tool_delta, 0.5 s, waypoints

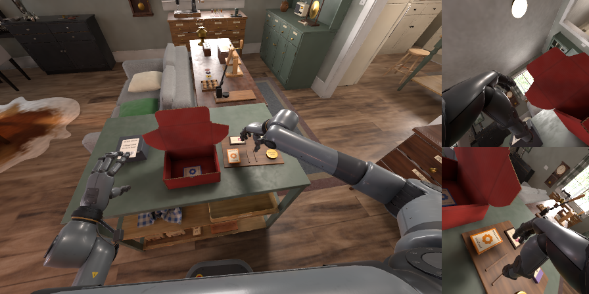R 132 546 479, -2 100 0, -56 -2 83, 63, tips 17 7 124, 27 87 125, 6 87 124, -16 87 121. L -315 458 276, 6 56 82, -4 83 -56, 96, tips 17 13 122, 29 -106 123, 6 -107 125, -18 -107 121. Base. Head -4 50. Camera 650, 0 77 64, 100 0 0

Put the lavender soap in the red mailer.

R380534525499498554501t500500500i500500500m500499500r500499500 L500500500t500500500m500500500 B500500500
